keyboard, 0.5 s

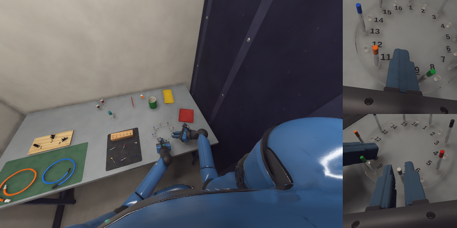R 21 788 417, -81 53 26, 30 0 95, 17. L -71 817 387, -18 56 81, 98 0 22, 0. Base. Head -17 52. Camera 856, 0 78 62, 100 0 0

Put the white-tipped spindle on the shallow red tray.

R> a4 f5 w1 x17
